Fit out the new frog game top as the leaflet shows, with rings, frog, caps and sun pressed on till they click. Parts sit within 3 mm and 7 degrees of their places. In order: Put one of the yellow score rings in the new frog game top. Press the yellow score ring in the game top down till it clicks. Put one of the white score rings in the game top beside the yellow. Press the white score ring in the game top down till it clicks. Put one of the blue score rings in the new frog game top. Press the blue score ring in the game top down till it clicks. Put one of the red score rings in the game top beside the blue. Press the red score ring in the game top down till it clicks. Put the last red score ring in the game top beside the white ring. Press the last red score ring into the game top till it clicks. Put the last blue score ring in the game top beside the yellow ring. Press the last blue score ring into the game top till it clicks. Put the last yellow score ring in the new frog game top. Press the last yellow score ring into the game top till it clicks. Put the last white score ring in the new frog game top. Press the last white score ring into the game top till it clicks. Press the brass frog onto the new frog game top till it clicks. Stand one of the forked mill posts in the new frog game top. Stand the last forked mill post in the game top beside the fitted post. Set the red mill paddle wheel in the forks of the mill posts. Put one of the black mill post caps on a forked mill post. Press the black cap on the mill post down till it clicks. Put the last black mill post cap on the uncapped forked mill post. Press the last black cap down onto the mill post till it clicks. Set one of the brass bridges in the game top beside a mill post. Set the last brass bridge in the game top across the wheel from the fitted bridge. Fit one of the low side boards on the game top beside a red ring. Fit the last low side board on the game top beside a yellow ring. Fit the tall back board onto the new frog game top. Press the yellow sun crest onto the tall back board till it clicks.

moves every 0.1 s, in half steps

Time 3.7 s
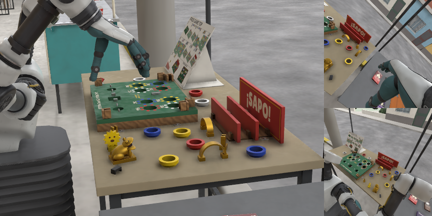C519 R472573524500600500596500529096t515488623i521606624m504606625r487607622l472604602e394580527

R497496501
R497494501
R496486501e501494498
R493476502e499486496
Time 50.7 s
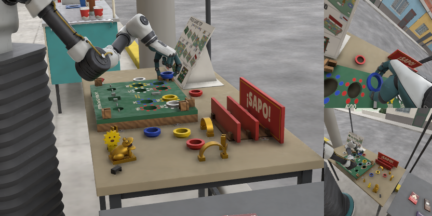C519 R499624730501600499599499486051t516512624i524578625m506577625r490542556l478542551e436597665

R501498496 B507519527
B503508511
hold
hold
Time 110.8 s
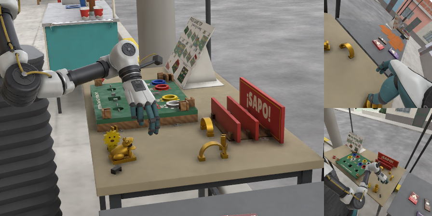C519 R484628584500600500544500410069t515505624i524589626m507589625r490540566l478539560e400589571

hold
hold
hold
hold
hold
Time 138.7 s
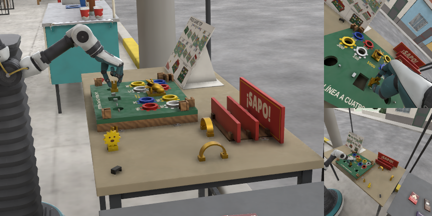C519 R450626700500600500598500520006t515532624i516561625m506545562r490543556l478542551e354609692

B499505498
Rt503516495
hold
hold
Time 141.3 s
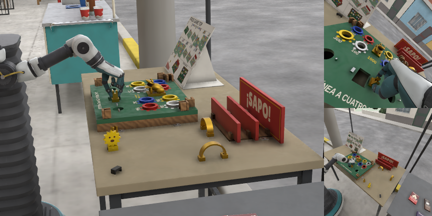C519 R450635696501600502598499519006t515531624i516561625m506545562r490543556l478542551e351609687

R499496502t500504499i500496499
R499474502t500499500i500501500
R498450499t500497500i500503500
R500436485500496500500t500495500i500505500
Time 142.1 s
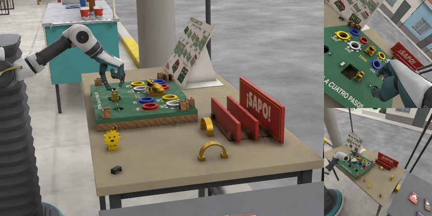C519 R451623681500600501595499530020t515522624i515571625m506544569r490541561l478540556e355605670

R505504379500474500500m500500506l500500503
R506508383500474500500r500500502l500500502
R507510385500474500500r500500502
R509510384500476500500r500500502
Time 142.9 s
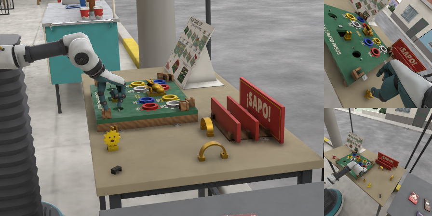C519 R454628635500600501580499560020t515522624i516571625m506544574r490541565l479540559e357580631

R503510434498486501500
R500514466498492501500
R499518490
R499514502
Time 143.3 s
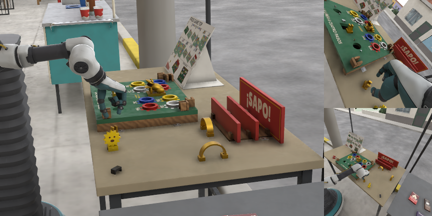C519 R455632628500600500577500564020t515522624i516571625m506544574r490541566l479539560e361578632

R499506502
hold
hold
hold
R499516504500502500500
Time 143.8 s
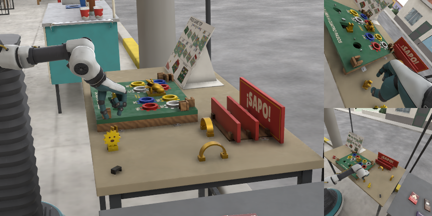C519 R455632628500600500577500564020t515522624i516571625m506544574r490541566l479539560e361578633

R499534504500504500500
R499548504500504500500
R499546502t500499500i500501500
R499540502499502498500t500504500i500496500l500500499
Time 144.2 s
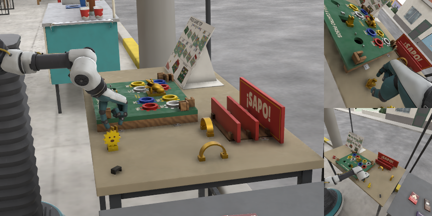C519 R455642629500600500578500563021t515522624i516572625m506544574r490541566l479539560e363581637

R499532502i500497500l501500500
R499518502i500496500
R499508502t500503500i500496500
hold
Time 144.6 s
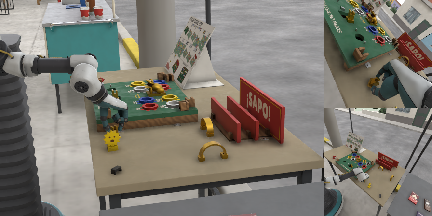C519 R455646629501600500578499562014t515527624i516567625m506544574r490541566l479539560e364583639

Rt500503500i500496500
Ri500496500
Rt500503500i500496500
Rt500503500i500496500
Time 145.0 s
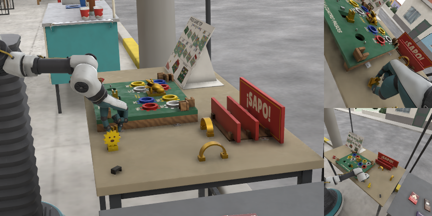C519 R455646629501600500578499562009t515529624i516562625m506544574r490541566l479539560e364583639

Rt500498500i500496500
Rt500502500i500497499
Rt500510498i501490497m500500498r500500498l500501498
Rt501518495i502485495m500500497r500500497l500500497
R496482501t502518494i503485494m500500497
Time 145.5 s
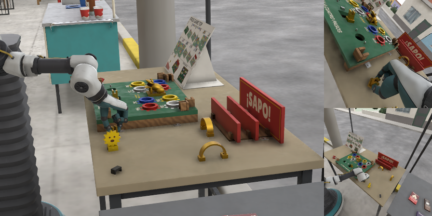C519 R455646629501600500578500562007t515530624i516560625m506544572r490541564l479539558e364583639

R496454501t502519494i503483494m500500497r500500497l501500497
R498420501m500500497r500500497
R501390502500502500500m500500497l501501498
R502382499500506500500i503482493m500500497r500500497l500500498
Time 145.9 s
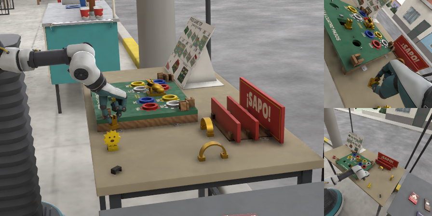C519 R455633629501600500579500562006t515531624i516560625m507544569r490540561l479539555e361579633

R505386496500512500500
R510414491501518502500m500500497r500501497l500500498
R517448488501524502500
R519476488500526500500m500500497l500501499
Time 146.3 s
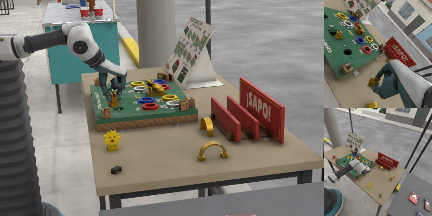C519 R457616627500600500585500553006t515531624i516560625m507544565r490541557l479540553e360573628

R517490488500524500500
R510492493499516498500m500501498r499501499l500501499
R503496497500508500500
hold
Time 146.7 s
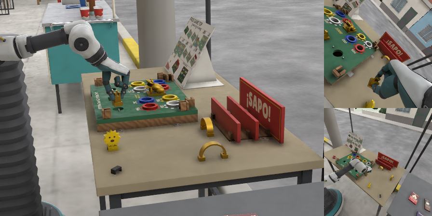C519 R460616625500600500591500542007t515531624i516560625m507545563r490542557l478541552e361573629

hold
hold
R499496502 B500502500
B500509500
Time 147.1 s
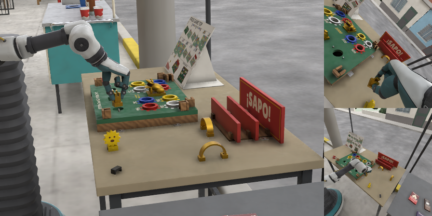C519 R460616625500600500591500542007t515531624i516560625m507545563r490542556l478541551e361574629

B500519500
B500529499
B500538499
B501547499
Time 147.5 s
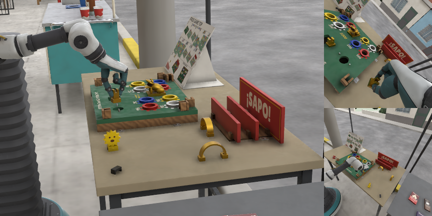C519 R457616638500600500591500542007t515531624i516560625m507545563r490542556l478541551e358574640

B501554500
B501560500
Rt503518494r500501499l500501499 B500565499
B501568499
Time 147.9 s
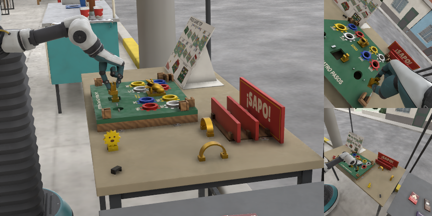C519 R453616663500600500591500542007t515531624i516560625m507545563r490542556l478541551e354574664

B501570499
B501571499
B500570499
B500567499
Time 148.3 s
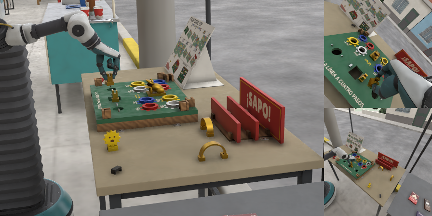C519 R447616692500600500591500542007t516531624i516560625m507545563r490543556l478542551e349574693

B500564499
B501557499
B501551499
B500544500
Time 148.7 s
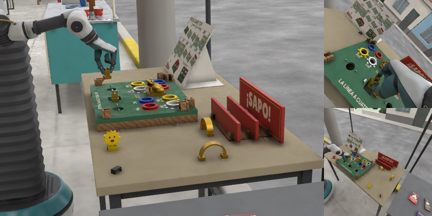C519 R442616714500600500591500541007t516531624i516560625m507545563r490543556l478542551e344574717

B500535500
B500525500
B500514499
hold
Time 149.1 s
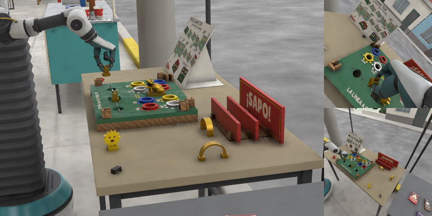C519 R440616724500600500591500541007t516531624i516560625m507545563r490543556l478542551e342574729

hold
hold
hold
hold
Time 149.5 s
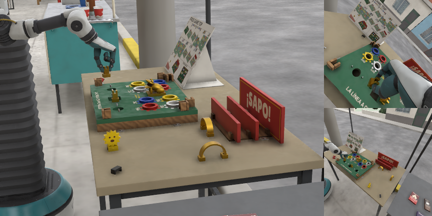C519 R441616723500600500591500541007t516531624i516560625m507545563r490543556l478542551e342574729

hold
hold
hold
hold
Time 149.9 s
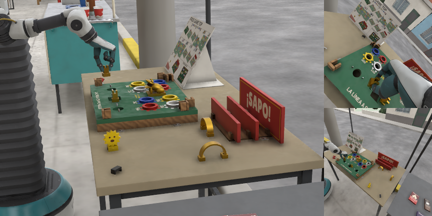C519 R441616723500600500591500541007t516531624i516560625m507545563r490543556l478542551e342574729

hold
hold
R508512493500510500500
R517530482499522498500
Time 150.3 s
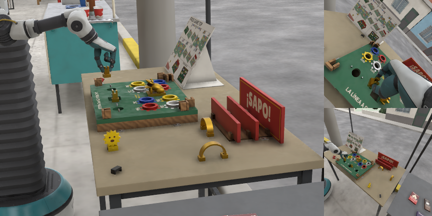C519 R442618722500600500593500537007t516531624i516560625m507545563r490543556l478542551e342574729

R527548473499532498500
R530552469499532498500
R522548478498524501500
R511536488497514499500
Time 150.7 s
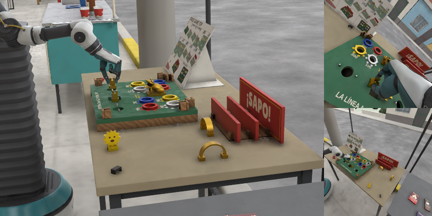C519 R447628717500600500598500520007t516531624i516560625m507545563r490543556l478542551e348579737

R501520497
R498508501
hold
hold
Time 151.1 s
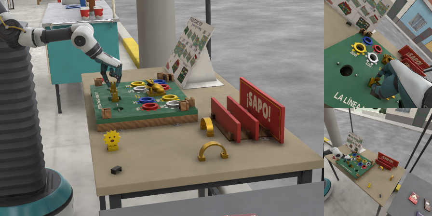C519 R447631716501600499598499519007t516531624i516560625m507545563r490543556l478542551e348580738

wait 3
R497494503
hold
R497494503
hold
hold
R496500499502502499500
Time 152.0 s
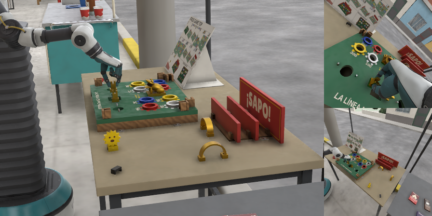C519 R447630717501600499598499519007t516531624i516560625m507545563r490543556l478542551e348580738

R493506498504504499500
R493512498504504499500
R496514501
R497512503
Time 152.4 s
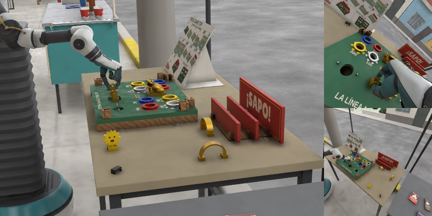C519 R447633716501600501599498517007t516531624i516560625m507545563r490543556l478542551e348580738

R497506503
hold
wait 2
R496496501t502509497i501491497
Rt500499500i500499500
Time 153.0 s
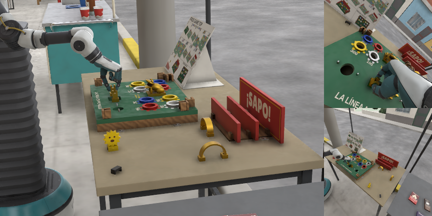C519 R447634716501600501599498517007t516531624i516560625m507545563r490543556l478542551e348581739

R497480503t500498500i500502500
R497464503t500496500i500504500
R498456501t500495500i500506500m500500502r500499502l500499501
R496464501t499496500i499506500m500499506r500498506l501498505
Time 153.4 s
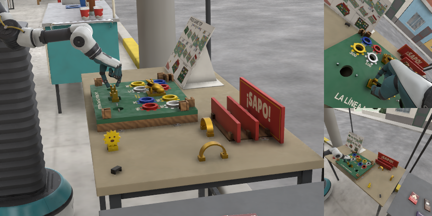C519 R447630716501600501599498517014t516527624i516565626m507545563r490542556l478542551e347580737

R499476503t499499500i499503500r500498506l500499504
R499486503m500500506r500497504l501498504
Rm500499505r500500504l501499504
Rl501499504
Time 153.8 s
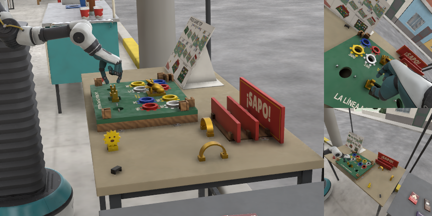C519 R447627716501600501599498517016t515525624i515568626m507544571r490539563l479539556e347579736

R497496503m500499503r500501503
Rr500500502
Rl500500501
Rt500499501i500502501m499501502
Rt500491502i501511502m499501512
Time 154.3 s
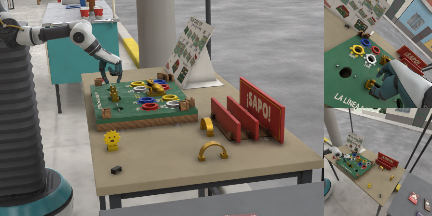C519 R447627716501600501599498517017t515524625i515570626m506543575r490540566l479539560e347579736

Rt500478502i503523501m498513534
Rt500469499i506530499m498544547
Rt500472497i506526497m500558537
Ri505514497m502548515
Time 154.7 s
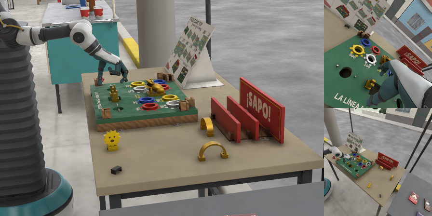C519 R447627716501600501599498517090t515492624i522603625m505591626r490540566l478539560e347579736

Rm502525501
hold
hold
R493478517500498500500t500511501i500489501m500488500
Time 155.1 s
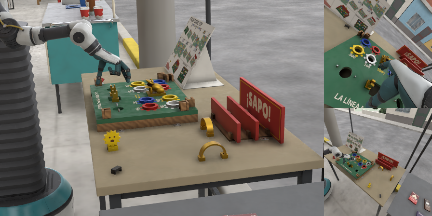C519 R447627716501600501599498517096t515488623i523605625m506606625r490540566l478539560e347579736

R485462538500494500500i500488501
R475462573500488500500t500514501i500488500m500488500
R467480601500484500500t500512500i501489500m500488500
R462496617500480500500t500512500i500488500m500488500
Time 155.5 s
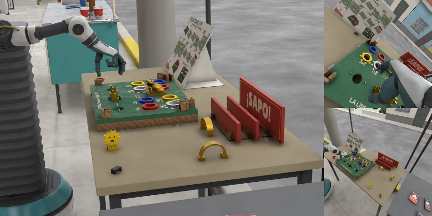C519 R442622731501600501597498525067t515506625i524588626m506588625r490540566l478539560e340580733

R460506620500480500500t500502500i500499500m500497500
R461512622500480500500t500506500i500498500m500498500r500500499l500500499
R461514622501478502500t500504500i500496500m500496500r500500501l501500500
R462512619501478502500t500503500i500496500r500500501
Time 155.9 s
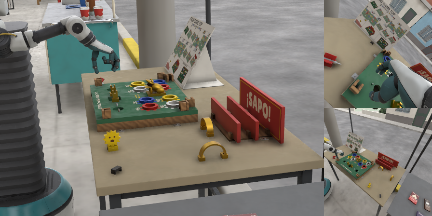C519 R435624754501600501592499538055t515512625i524582626m506582625r490540566l479539559e334588738

R462512619501478502500t500499500i500501500m500499500
R462512619500480500500t500507499i500497499m500497499r500500499l500500499
R463514621498480501500t500502500i500498500m500499500l500501500
R462514619498480501500t500506500i500496500m500496500l500500499
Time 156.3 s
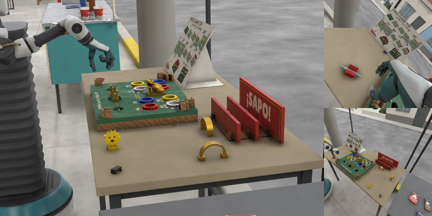C519 R428628777501600500586499551049t515516624i524580625m506580625r490540566l479539559e332600752

R465514614500480500500t500498500i500499500m500500501l500500501
R470512596500484500500
R477512572500488500500i500501500r500500501
R487514538
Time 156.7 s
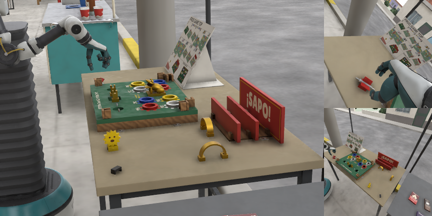C519 R422630794501600500581499559050t515514624i524580625m506580626r490540566l479539560e329608771

R494518514
R499516503
R500508500
hold
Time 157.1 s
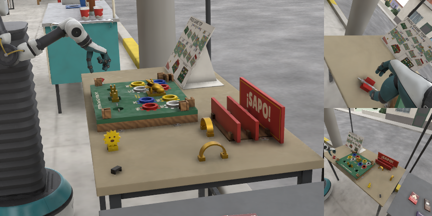C519 R422633795501600500581499559051t515514624i524580625m506580626r490540566l479539560e328609774

R499498503
hold
R499498503
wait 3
R500500500
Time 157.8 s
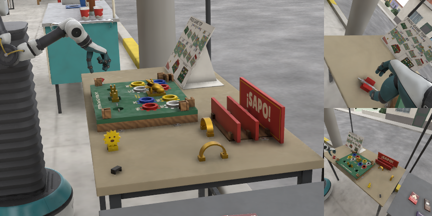C519 R422634795501600500581499559051t515514624i524580625m506580626r490540566l479539560e328609774

hold
hold
hold
R499518503499502503500
R497538503499504503500
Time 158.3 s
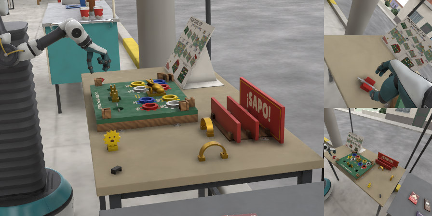C519 R422635795500600500581500559051t515514624i524580625m506580626r490540566l479539560e328609774

R497552503
R499550503500502500500t500501500m500499499
R501546502t500506500i500498500m500497499r500500499l500500499
R499538503t500505500i500495500m500495500
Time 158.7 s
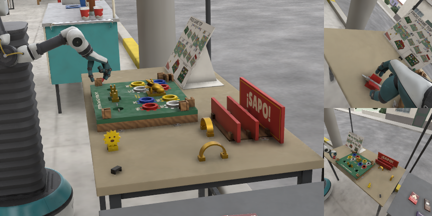C519 R422645795499600500582501557049t515515624i524580625m506578625r490540566l479539560e326610776

R499522503t500505500
R498510501t500504500i500495500m500496500
Ri500495500m500495500r500500501
Rt500503500i500495500m500495500
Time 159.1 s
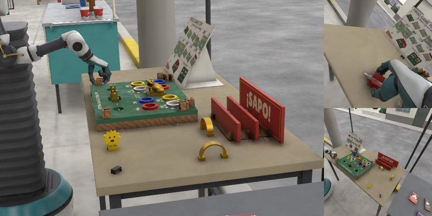C519 R422649795499600500582501557037t515521624i524573625m506573625r490540566l478539559e325610777

Rt500503500i500495500m500495500l500500501
Rt500504500i500495500m500495500
Rt500504500i500495500m500495500
Rt500504500i500495500m500495500
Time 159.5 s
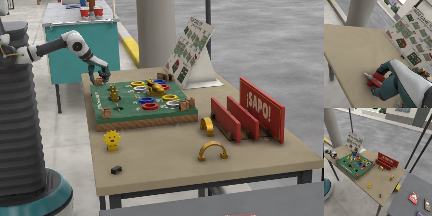C519 R422649795499600500582501557026t515525624i524567625m506566625r490540566l478539560e325610777

Rt500504500i500495500m500495500
Rt500504500i500495500m500495500
Rt500504500i500495500m500495500
Rt500499500i500495500m501500500
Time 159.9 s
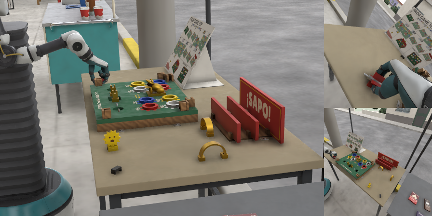C519 R422649795499600500582501557018t515528625i524561626m506561626r490540566l478539560e325610777

Rt500505499i500498499m500498499r500500499l501500499
Rt501512497i499496498m500495498r500500497l501500497
Rt502518495i499494498m500493497
R499484503t501515496i499494498r500500497l501500497
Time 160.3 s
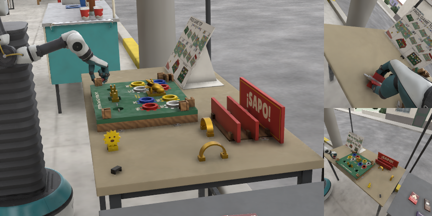C519 R422649795499600500582500557014t515532624i524561625m506560625r490540564l479539558e325610777

R501460502i499492497m499492496r500500497l501500497
R504432492500502500500t501511497i498490497m499493497r500500497
R509408474500504500500t502511497i498491497r500500497l500500498
R514406451500508500500r500500497l500500498
